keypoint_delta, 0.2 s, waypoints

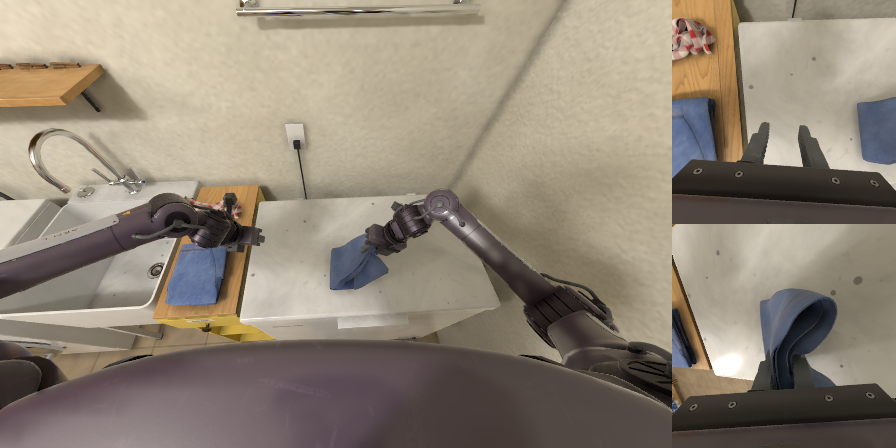R 102 641 329, -42 90 9, 90 43 -5, 18. L -251 596 345, 10 91 41, 99 -5 -13, 36. Base. Head 0 56. Camera 1644, 0 83 56, 100 0 0

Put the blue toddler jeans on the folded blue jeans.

R477478507518511487507501494 L500500501 B500500500
